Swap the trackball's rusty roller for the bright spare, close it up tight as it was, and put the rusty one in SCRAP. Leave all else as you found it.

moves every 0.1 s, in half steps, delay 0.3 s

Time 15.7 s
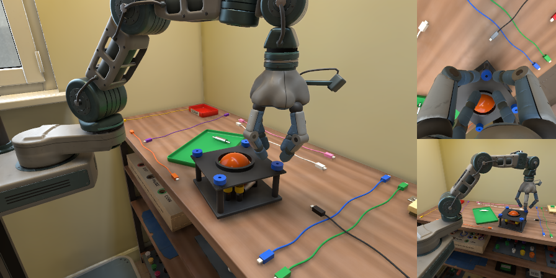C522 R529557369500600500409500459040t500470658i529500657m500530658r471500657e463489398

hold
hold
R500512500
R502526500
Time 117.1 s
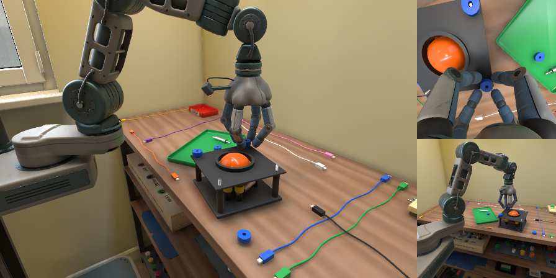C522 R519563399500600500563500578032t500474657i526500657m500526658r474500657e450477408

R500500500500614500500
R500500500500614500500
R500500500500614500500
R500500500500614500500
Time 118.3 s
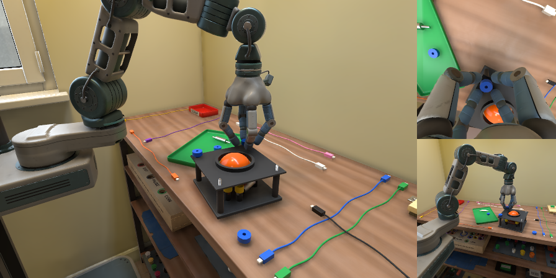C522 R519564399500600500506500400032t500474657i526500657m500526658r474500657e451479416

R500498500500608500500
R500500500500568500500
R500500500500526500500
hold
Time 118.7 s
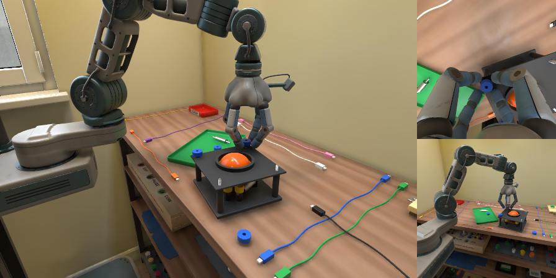C522 R519564399500600500423500436032t500474657i526500657m500526658r474500657e451480418

hold
Rt500505500i495500500m500494500r505500500
hold
R500500500500498500500t500505500i495500500m500494500r505500500
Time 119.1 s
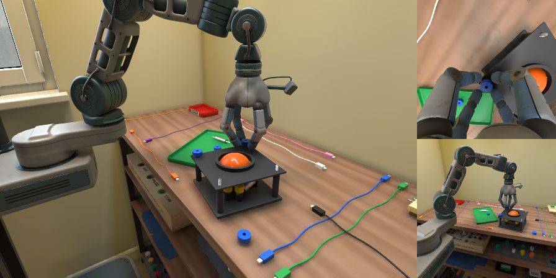C522 R519563399500600500407500463032t500474657i526500657m500526658r474500657e451481419

R500500500500490500500t500505500i495500500m500494500r505500500
R500500500500452500500t500505500i495500500m500499499r505500500
R500500500500412500500t500501499i498500499m500496498r502500499
R500500500500390500500t500505497i492500496m500489495r509500496
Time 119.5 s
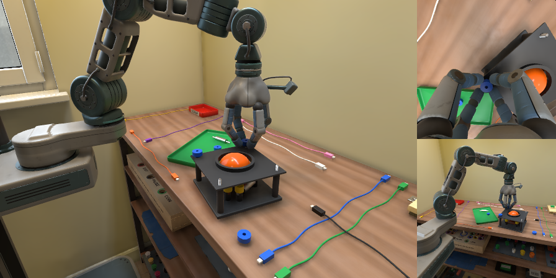C522 R519563399500600500408500462022t500480658i521500657m500521658r479500658e452481419

R500500500500386500500t500509494i486500492m500482491r515500491
R500500500500386500500t500512494i482500491m500480490r519500490
R500500500500386500500i483500491
R500498500500386500500
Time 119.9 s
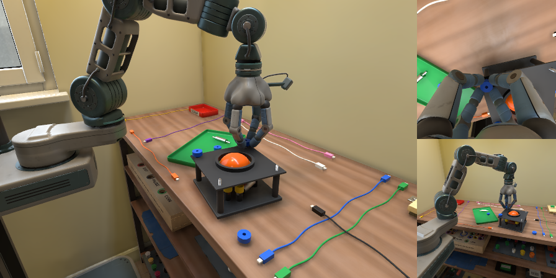C522 R519563399500600500440500420020t500481657i520500658m500520658r480500658e451480418

R500498500500384500500
R500498500502384500500
R500498500502386500500
R500498500500386500500
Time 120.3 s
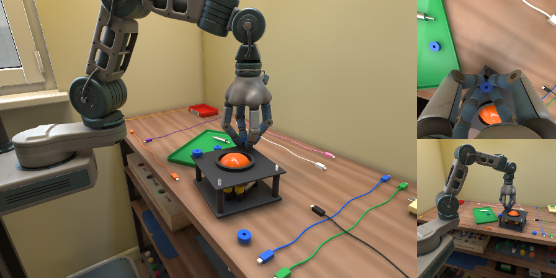C522 R519564399500600500528500404018t500482657i518500657m500519658r481500657e451479416

R500498500500386500500
R500498500500386500500
R500498500500386500500
R500498500500386500500
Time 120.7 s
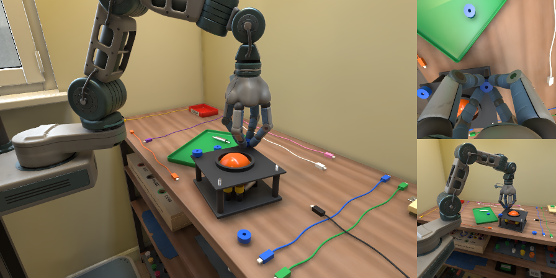C522 R518564399500600500590500457018t500482657i518500657m500519658r481500657e451478413

R502498500500386500500
R502498500500386500500
R500498500500386500500
R500498500500384500500
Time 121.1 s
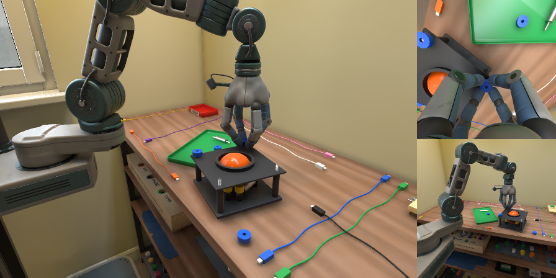C522 R518563399500600500592500538018t500481657i519500657m500519658r481500657e450478411

R502498500500384500500
R502498500500386500500
R500498500500386500500
R500498500500386500500
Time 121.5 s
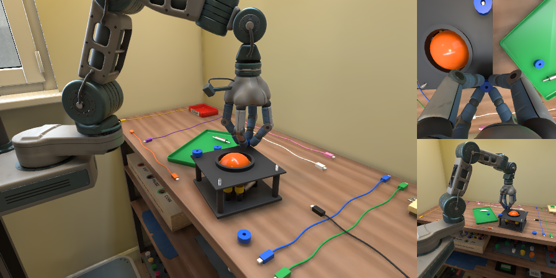C522 R518563399500600500533500594018t500481657i519500657m500519658r481500657e450477407

R500498500500386500500
R500498500500386500500
R500498500500394500500
R500498500500432500500
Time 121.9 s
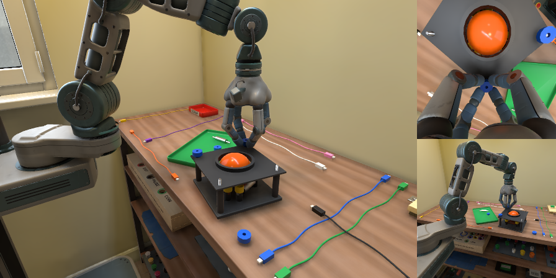C522 R518563399500600500453500588018t500482657i519500657m500519658r481500657e450477404

hold
R500498500500496498500
hold
R500498500500500500500
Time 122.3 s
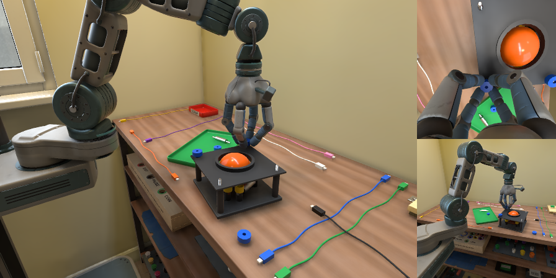C522 R519563399499600500411500545018t500482657i519500657m500519658r481500657e450478402

hold
hold
hold
hold
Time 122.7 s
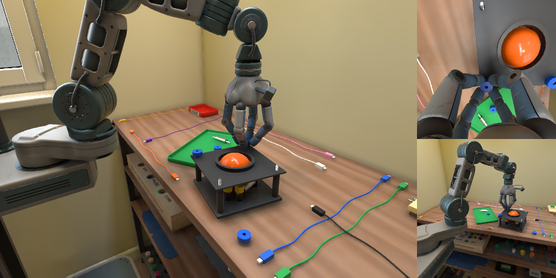C522 R519563399500600500410500544018t500482657i519500657m500519658r481500657e449477401

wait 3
Rt500505498i491500496m500490496r509500496
R500496500500508500500t500501500i501500500m500501500r501500500
R500498500500548500500t500498500i502500500m500502500r498500500
R500498500500588500500t500496500i504500500m500504500r496500500
R500500500500610500500t500495499i504500499m500504499r496500499
R500500500500614500500t500497500i503500500
R500500500500614500500t500498500i502500500m500503500r497500500
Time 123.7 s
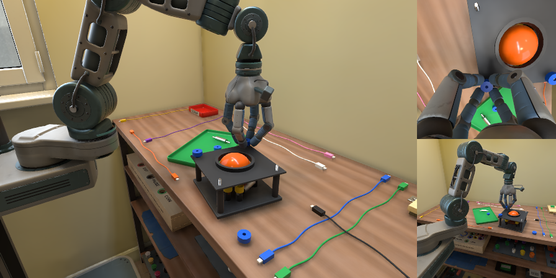C522 R519563399500600500417500556021t500480657i520500657m500521658r480500658e450477402

R500500500500614500500
R500500500500614500500i501500500m500501500
R500500500500614500500t500499501
R500500500500614500500
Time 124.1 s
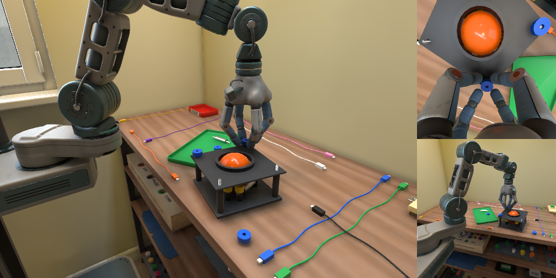C522 R519563399500600500484500599030t500476657i524500657m500525657r476500657e450477405

R500500500500614500500i501500500
R500500500500614502500
R500500500500616502500
R500500500500616500500
